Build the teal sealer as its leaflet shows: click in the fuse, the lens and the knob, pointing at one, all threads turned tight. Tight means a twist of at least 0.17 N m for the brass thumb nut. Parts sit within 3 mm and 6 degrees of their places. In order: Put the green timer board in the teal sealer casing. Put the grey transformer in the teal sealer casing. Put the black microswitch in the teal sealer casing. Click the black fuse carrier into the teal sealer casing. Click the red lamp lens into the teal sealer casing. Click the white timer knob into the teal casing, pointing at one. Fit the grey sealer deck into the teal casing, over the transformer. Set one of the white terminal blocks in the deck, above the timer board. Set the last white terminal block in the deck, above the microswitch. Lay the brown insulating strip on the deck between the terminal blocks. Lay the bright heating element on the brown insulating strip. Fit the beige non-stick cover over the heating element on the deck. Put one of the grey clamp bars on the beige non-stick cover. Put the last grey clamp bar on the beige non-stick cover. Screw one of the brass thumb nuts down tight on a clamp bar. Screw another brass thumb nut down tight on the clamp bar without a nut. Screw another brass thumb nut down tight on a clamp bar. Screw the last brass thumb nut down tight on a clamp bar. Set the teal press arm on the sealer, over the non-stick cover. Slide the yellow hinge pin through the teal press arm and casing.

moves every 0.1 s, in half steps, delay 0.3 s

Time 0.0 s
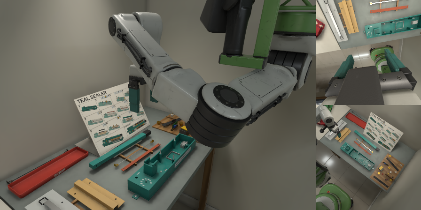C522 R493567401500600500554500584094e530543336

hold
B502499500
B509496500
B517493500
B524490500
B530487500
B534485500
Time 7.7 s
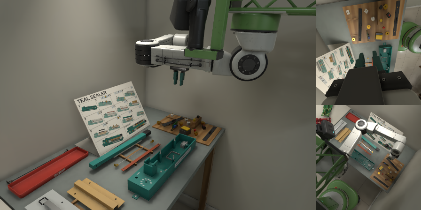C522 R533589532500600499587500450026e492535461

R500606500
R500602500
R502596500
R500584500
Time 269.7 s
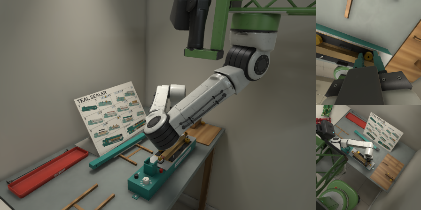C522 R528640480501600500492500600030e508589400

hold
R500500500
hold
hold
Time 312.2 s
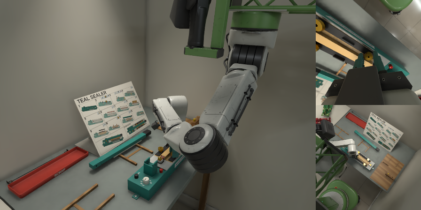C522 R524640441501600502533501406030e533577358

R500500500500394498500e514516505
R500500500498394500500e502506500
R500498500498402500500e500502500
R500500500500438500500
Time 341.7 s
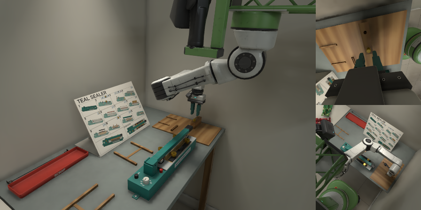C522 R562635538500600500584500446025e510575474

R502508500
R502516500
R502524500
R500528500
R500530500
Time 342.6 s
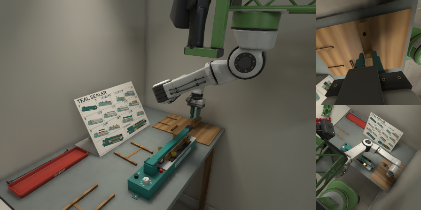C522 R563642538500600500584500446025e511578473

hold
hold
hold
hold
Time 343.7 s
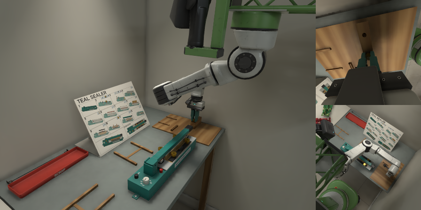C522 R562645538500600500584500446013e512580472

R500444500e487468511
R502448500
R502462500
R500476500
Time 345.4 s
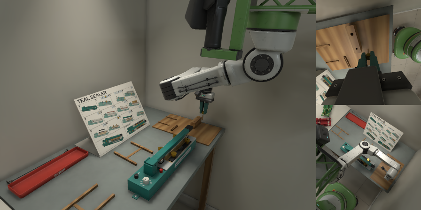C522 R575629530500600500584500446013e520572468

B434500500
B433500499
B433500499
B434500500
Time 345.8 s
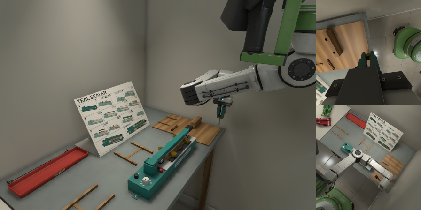C522 R598629516500600500584500446013e541572455

B438500500
B444500500
B451500500
B458500499
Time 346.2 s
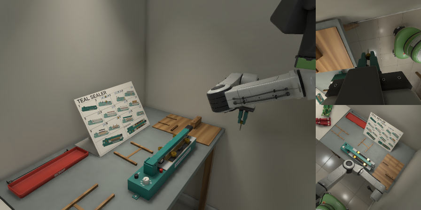C522 R622629500500600500584500446013e566572439

B467500499
B477500500
B487500500
hold
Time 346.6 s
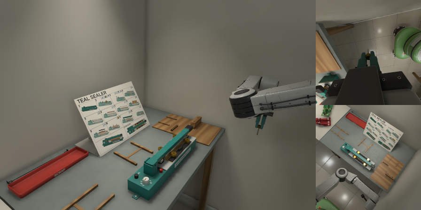C522 R640629489500600500584500446013e584572427

hold
hold
hold
R490500495502500504500
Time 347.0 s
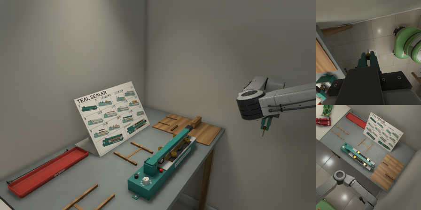C522 R644629487500600500584500446013e590572424

R479502487506500508500
R461502476511500517500
R444504467515500523500
R432504458518500527500
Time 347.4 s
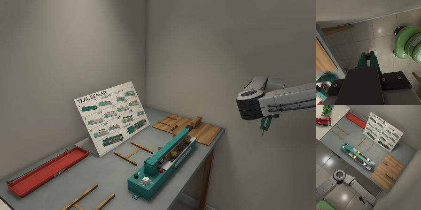C522 R642629486498600501584502446013e590572423

R425504454520500531500
R423504453520500533500e461474444
R423504453520500533500e465472446
R423502451520498533500e469476444
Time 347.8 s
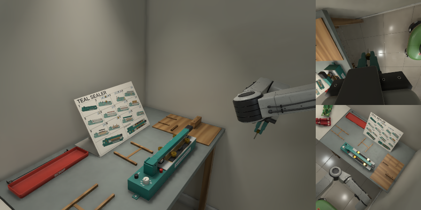C522 R630630478481597513582523447013e583570414

R423502451520498533500e471478442
R421502449520500531500e474476436
R419500447520500531500e476474434
R415500443520500533500e478476431
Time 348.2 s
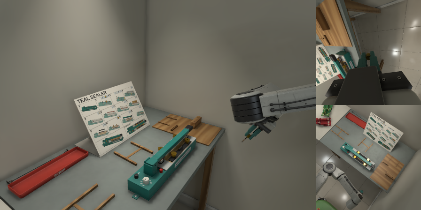C522 R614631468458587527573550453013e576565402

R411502441520500533500e482476429
R409502439520500531500e486474427
R408500437520498529500e490474425
R408500435518498529500
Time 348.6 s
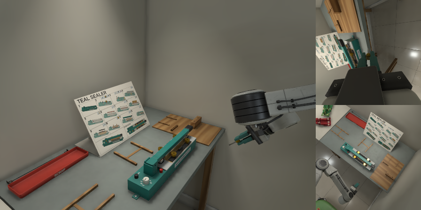C522 R596631457440570539558572462013e570560388

R408502435516500527500
R410502435517500525500
R410502435515500523500e516500401
R410502435515500523500e533522374
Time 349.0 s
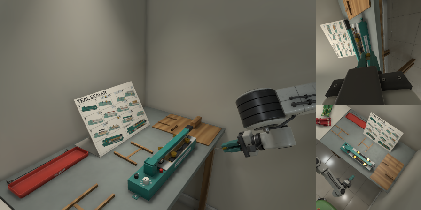C522 R576632443427549547541587474013e568554371

R410502435515500523500e550536365
R412502435515500521500e564542367
R412502433513500521500e575546380
R410502433513500521500e582552397
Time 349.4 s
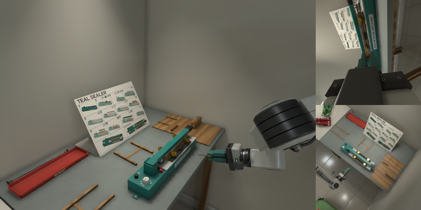C522 R557633429420530551526595484013e572554350

R410502435513500521500e587562415
R415504439513500519500e582566439
R421504449511500517500e554550471
R430504472507500510500
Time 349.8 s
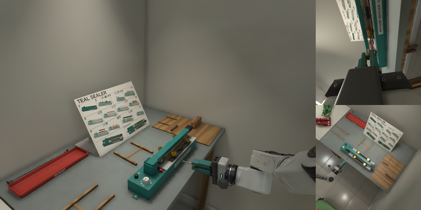C522 R538633415416512553510599493013e587564325

R436506492
R452506507
R465504512
R475500511
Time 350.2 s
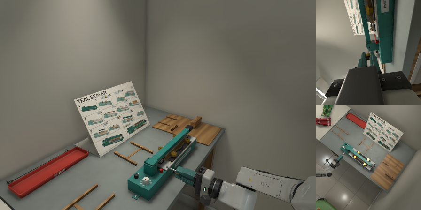C522 R522635406416501554501600500013e598574318

R483500509
R492500506500500502500
hold
hold
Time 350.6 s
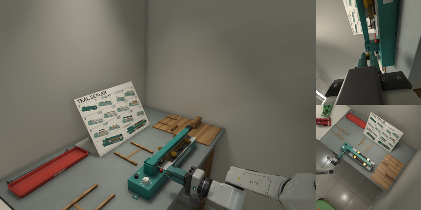C522 R515635408416501554501600500013e595575322

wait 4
R502498498
hold
hold
hold
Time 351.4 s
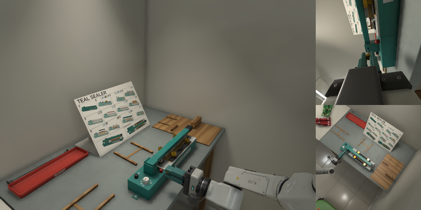C522 R514635409416500554500600500013e594575323

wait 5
R498500502
R494500504500498500500
R494500506
R494500506
R492500506
R492498504
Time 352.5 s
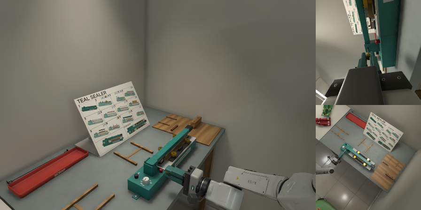C522 R514635409416500554500600500013e594575324

R496498502
hold
hold
R498500502502500500500
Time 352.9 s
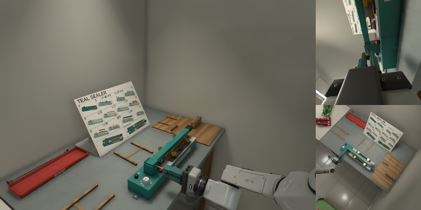C522 R512635410415500553500600500013e593576325

R496500504
R494500504
R496498504
R498498502
hold
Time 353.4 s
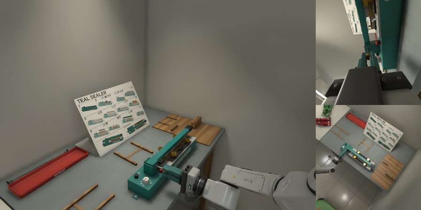C522 R511635410415499553500600501013e593576326

hold
R492500506
R483500511
R479500515
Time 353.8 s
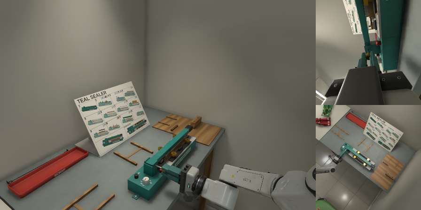C522 R511635411415500553500600501013e593576326

R479500515
R481498513
R485498509
R490500505
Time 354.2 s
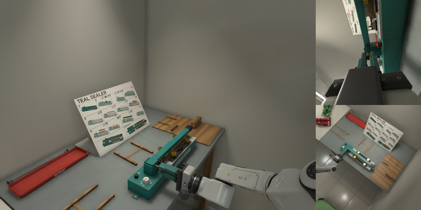C522 R507635413415499553500600501013e591577328

R492500506
R494500504
hold
hold
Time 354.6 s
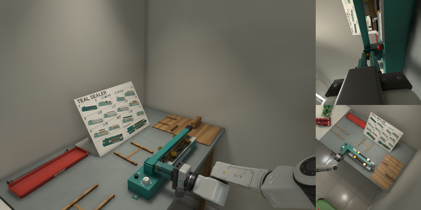C522 R504635415415499553500600501013e590577331

R500498500500500500510
hold
hold
hold
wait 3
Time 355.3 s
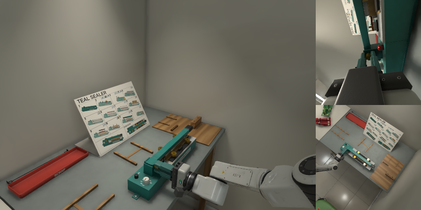C522 R504635415415500553500600501021e589577332

R500500500
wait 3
R508498494e498492494
R519498487500500500540
R531500480500500500540
R542494474500500500540
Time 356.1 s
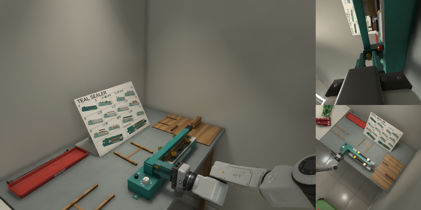C522 R504635415415499553500600501023e589577332

R544468470500500500540
R542446472500500500540
R533438480500500500540
R525446485
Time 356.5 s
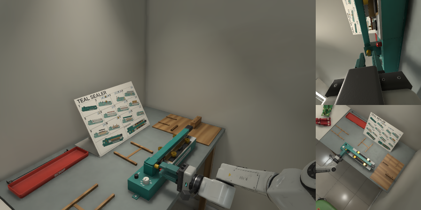C522 R510635411415500553500600501023e592576327

R515460491e501466478
R508476494
R504488498
hold
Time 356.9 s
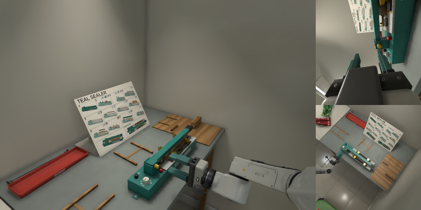C522 R517624406415500553500600500057e595568317

hold
hold
hold
hold
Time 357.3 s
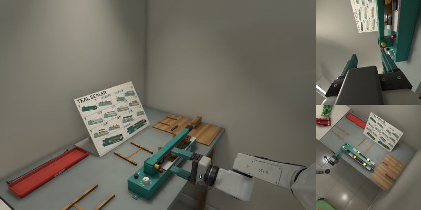C522 R518620406415500553500600500070e595564315

hold
hold
hold
hold
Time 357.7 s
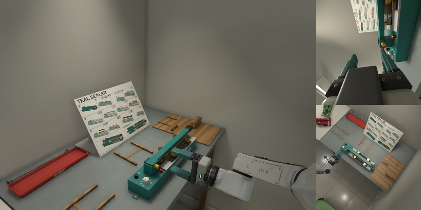C522 R518620406415500553500600501070e595565315

hold
hold
hold
hold
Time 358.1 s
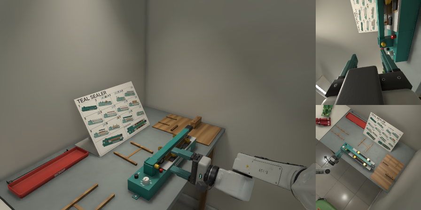C522 R518620406415500553500600501070e595565315

done
